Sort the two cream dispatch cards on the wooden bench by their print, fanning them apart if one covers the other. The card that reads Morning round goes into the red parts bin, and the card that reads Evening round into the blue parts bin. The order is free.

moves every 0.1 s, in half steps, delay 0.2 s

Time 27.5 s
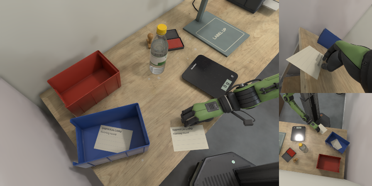C561 R545665303460591491410459485011t515535624i521561625m504561626r487562622e646592322

R502502499500500500500
hold
R503502501t502489501i500505500m500505500r500504500
R502494505t502483501i500509500m500509500r500509500
R501486508499498498500t501482501
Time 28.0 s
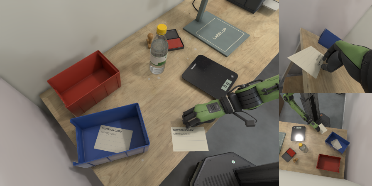C561 R546665302460591491410459485013t515533624i521561625m504561626r487562622e647592322

R501478513t500485500m500505500
R501474513499496498500t499496500
R506478499497492503500t499506500
R517486484494488511500t499509500
R527490473490486517500
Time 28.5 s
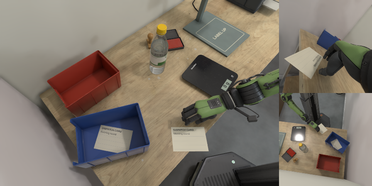C561 R547661304462592489410460484040t516514625i521569625m504570626r487570622e647588327

R536490467489484520500
R546494465489486525500
R552498464489488529500
R556508469490492531500
R556512473490496533500
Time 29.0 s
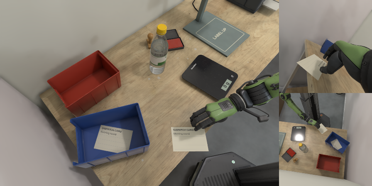C561 R554658297449583477420445477032t515523625i521570625m504570626r487571622e653587325

R549518476490500533500
R539524480492504532500
R526526484493506529500
R513526485494508527500
R499524487495508524500
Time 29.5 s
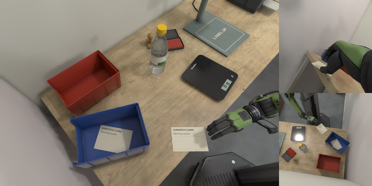C561 R567661289428562470441422481032t515523625i521570625m504570626r487571622e658594311

R487522490495506519500
R477516493498506514500
R472514495499504512500
R470510496500504509500
R470506496498504505500
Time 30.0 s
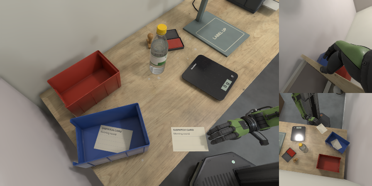C561 R565667286415544473457410488032t515523625i521570625m504570626r487571622e644603299

R473504499497502503500
R478502499499502503500
R488502499501502502500
hold
R500500500500500500500
